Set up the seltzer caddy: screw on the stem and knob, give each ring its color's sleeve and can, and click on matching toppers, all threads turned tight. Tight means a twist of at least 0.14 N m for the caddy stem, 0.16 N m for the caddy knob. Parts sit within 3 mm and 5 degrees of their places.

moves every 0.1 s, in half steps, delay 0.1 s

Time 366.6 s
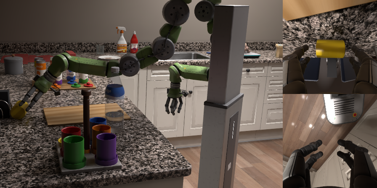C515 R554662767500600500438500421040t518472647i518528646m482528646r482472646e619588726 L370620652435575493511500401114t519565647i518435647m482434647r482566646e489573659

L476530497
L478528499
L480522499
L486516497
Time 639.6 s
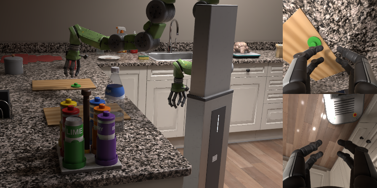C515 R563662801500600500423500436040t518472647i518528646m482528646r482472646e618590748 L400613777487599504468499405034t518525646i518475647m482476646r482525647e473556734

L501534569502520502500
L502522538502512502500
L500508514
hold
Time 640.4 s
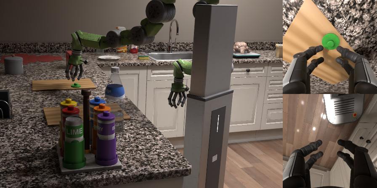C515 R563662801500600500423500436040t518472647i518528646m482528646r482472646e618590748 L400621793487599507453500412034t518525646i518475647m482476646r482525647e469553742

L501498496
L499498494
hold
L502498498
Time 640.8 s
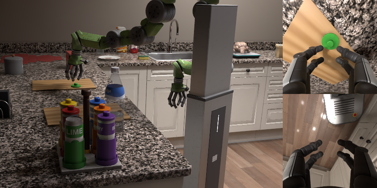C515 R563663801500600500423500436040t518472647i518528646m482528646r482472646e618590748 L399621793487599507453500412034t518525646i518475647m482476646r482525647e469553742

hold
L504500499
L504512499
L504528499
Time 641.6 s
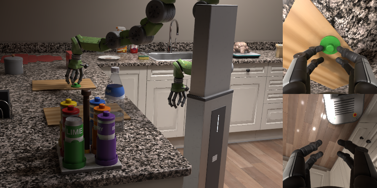C515 R563662801500600500423500436040t518472647i518528646m482528646r482472646e618590748 L399628793487599507453500412034t518525646i518475646m482476646r482525647e469554742

hold
hold
Lt501497501i500504501m500503501r500495500
Lt501491501i500510501m500509501r500489500
Lt500489500i500511500m500511500r500489500
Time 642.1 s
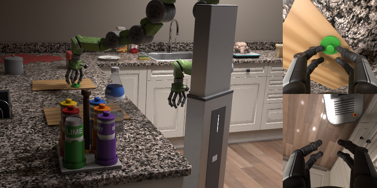C515 R563663801500600500423500436040t518472647i518528646m482528646r482472646e618590748 L400628793487599507452500412028t519521647i518477647m482479647r482521647e469554743

Lt500495498i500509497m500507497r500492497
Lt500490495i500516493m500514493r500486493
Lt500484492i500524488m500521489r500478488
Lt500483492i500525488m500520490r500480490
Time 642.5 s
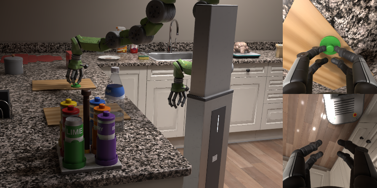C515 R563663801500600500423500436040t518472647i518528646m482528646r482472646e618590748 L399628793487599507452500412017t518517646i518484645m482492642r482508642e469554743

Lt500481492i500526487m500516492r500484492
Li500526488
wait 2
L502482500
L502464500
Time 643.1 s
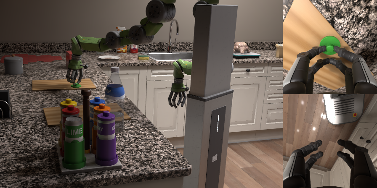C515 R563662801500600500423500436040t518472647i518528646m482528646r482472646e618590748 L400628793487599507452500412016t518516645i518484645m482494641r482505641e469554743

L502452500
L504458497
L504480497t500485494i500523490m500512495r500488495
L504506497t500491497i500515495m500504499r500496499
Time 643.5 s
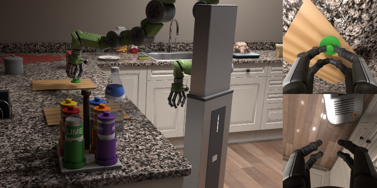C515 R563662801500600500423500436040t518472647i518528646m482528646r482472646e618590748 L399620793487599507452500412016t518516645i518484645m482494641r482505642e470553742

L502512498t500493498i500511496m500501500r500499500
hold
Li500511496
hold
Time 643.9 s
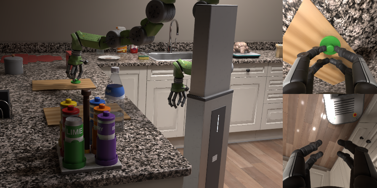C515 R563662801500600500423500436040t518472647i518528646m482528646r482472646e618590748 L399622793487599507452500412017t518517646i518484646m482493643r482506643e469553742

hold
hold
L504498499
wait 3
L504498497 B497502504
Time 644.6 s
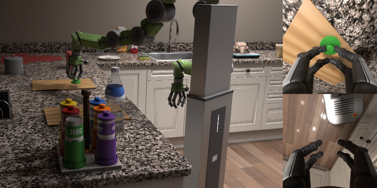C515 R563662801500600500423500436040t518472647i518528646m482528646r482472646e618590748 L400622793487599507452500412017t518517646i518484646m482493643r482506643e470553742

B490508517
B480517534
B470525550
B462530561
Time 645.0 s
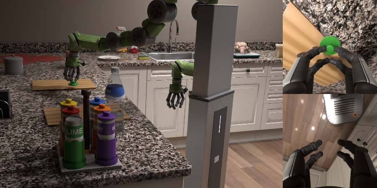C515 R557663792500600500429500430040t518472647i518528646m482528646r482472646e617590742 L396622770486599505460499408017t518517646i518484646m482493643r482506643e470554723

B457533568
B458532568
B462529562
L503498510500500500500 B469524551
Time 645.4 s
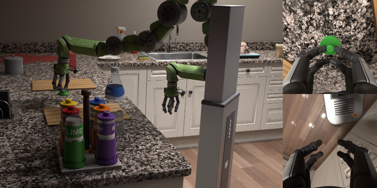C515 R549662763500600501444501417040t518472647i518528646m482528646r482472646e617590728 L395622710486599504478501402017t518517646i518484646m482493643r482506643e476554682

B478517536
B489509519
hold
hold
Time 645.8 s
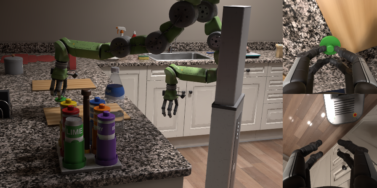C515 R547662755500600501449500414040t518472647i518528646m482528646r482472646e617590724 L398621691485599503485501401017t518517646i518484646m482493643r482506643e480553668

hold
hold
hold
hold
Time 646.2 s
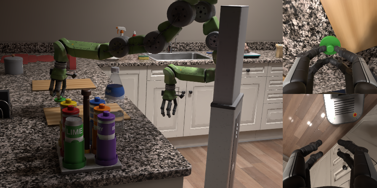C515 R546663756500600500449500414040t518472647i518528646m482528646r482472646e617590724 L396622692485599502485500401017t518517646i518484646m482493643r482506643e480553668

hold
hold
hold
hold
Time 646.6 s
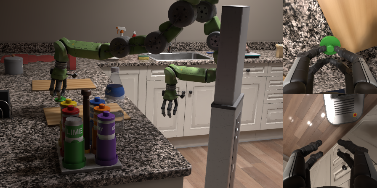C515 R547662755500600500449500414040t518472647i518528646m482528646r482472646e617590724 L397621691485599503485500401017t518517646i518484646m482493643r482506643e480553668

L502470498
L505436495
L506400491500498500500t500490496i500512496m500504499r500496499
L507384485t500488495i500515494m500507497r500493497
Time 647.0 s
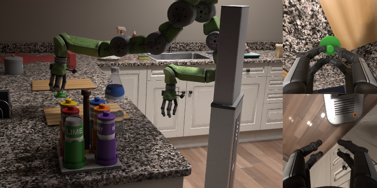C515 R547662756500600500449500414040t518472647i518528646m482528646r482472646e617590724 L397610691485599503486500401017t518517646i518484646m482493643r482506643e480550667

L507372473500496498500t500486494i500518492m500510495r500491495
L508374461499496496500t500484493i500521491m500512494r500488494
L511380445499494494500t500483492i500524489m500514492r500486492
L516390430499490494500t500481491i500527487m500516491r500484491
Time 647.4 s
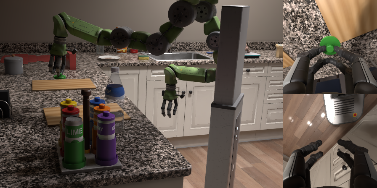C515 R547662756500600500449500414040t518472647i518528646m482528646r482472646e617590724 L398588685486599502488500401016t518516646i518484646m482494642r482505642e480542665

L519404412499486494500
L522418396499482494500
L524432387499480494500
L525444381499480494500e506472446
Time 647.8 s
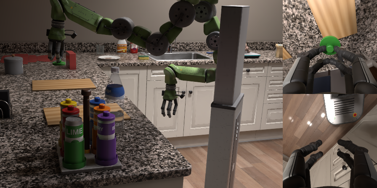C515 R547662756500600500449500414040t518472647i518528646m482528646r482472646e617590724 L402569666489599501499501400016t518516646i518484646m482494642r482505642e481531657

L524454376499478494500e503480445
L523460374499476496500
L523462374501476496500e503476444
L523466374501476496500t500484493i500523490m500512494r500488494e499480441
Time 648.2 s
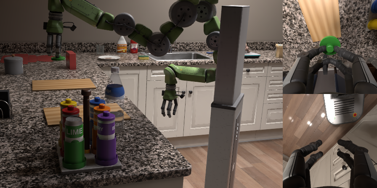C515 R547662755500600500449500414040t518472647i518528646m482528646r482472646e617590724 L406560640492600499515500401016t518516646i518484646m482494642r482505642e483526646

L523468374498476498500t500490496i500515494m500504498r500496498
L525472372498476498500t500493498i500511497m500501500r500499500
L529472373498476498500
L528472375500476500500t500492497i500511496
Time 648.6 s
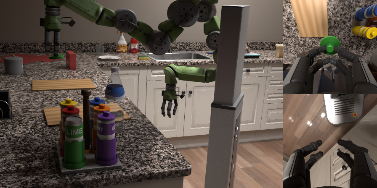C515 R547662755500600500449500414040t518472647i518528646m482528646r482472646e617589724 L411554613495600499532501405017t518517646i518484646m482493643r482506643e483521633

L530474377498476502500
L532474376498476502500
L534474378497476504500t500491496i500513495m500504498r500496498
L536474377497476504500e506490436
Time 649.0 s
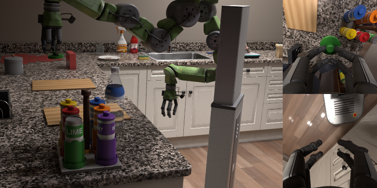C515 R547662755500600500449500414040t518472647i518528646m482528646r482472646e617590724 L416549587495600498548500412017t518517646i518484646m482493643r482506643e485515621

L540478377495476503500t500489496i500516494m500507497r500493497
L542478378495478503500t500487495i500519492m500509496r500491496
L546480381495478505500t500485493i500522490m500512494r500488494
L551482384495478505500t500483492i500524488m500514492r500486492
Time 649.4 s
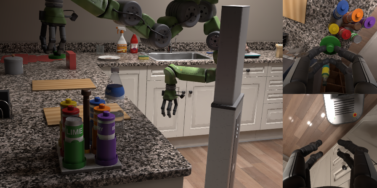C515 R547662755500600500449500414040t518472647i518528646m482528646r482472646e617590724 L424544560493600495562500422016t518516646i518484646m482494642r482505643e486512607

L557494385495478505500t500481491i500527486m500516491r500484491
L561508388495480505500
L560538400495482503500
L555566415495484503500
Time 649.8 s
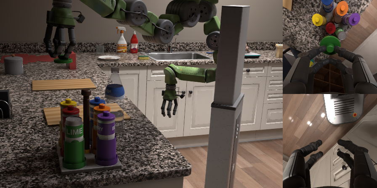C515 R547662755500600500449500414040t518472647i518528646m482528646r482472646e617590724 L436545536491599491573500432016t518516646i518485646m482494642r482505642e491511594

L545596435495488503500
L533614457495492503500
L521622478
L512616488496498501500
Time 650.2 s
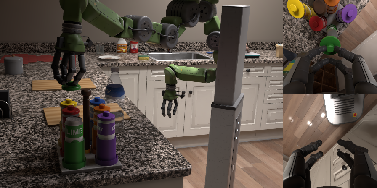C515 R547662755500600500449500414040t518472647i518528646m482528646r482472646e617590724 L444569522490599488579500438016t518516646i518485646m482494642r482505642e497529587

L507594497
L504566501
L504530501
L504510503t500487495i500519492m500509496r500492496
